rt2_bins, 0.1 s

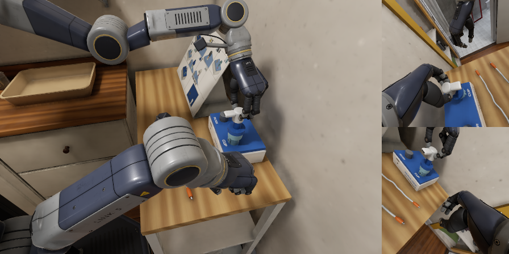R 508 -191 152, 0 0 -100, 98 17 0, 14, tips 15 32 124, 23 61 125, 6 61 125, -10 40 66, -21 39 59. L 636 -23 199, -2 1 -100, -12 99 1, 23, tips 15 -27 124, 24 -66 125, 6 -65 125, -10 -43 56, -22 -42 51. Base. Camera 369 -379 549, 24 68 -69, 94 -34 -2

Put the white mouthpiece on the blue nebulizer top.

0 128 128 128 128 128 128 215 128 128 128 128 128 128 128 128 128 128 128 128 128 128 128 128 128 125 128 128 128 233 128 128 128 128 128 128 128 128 128 128 128 128 128 128 128 128 128 128
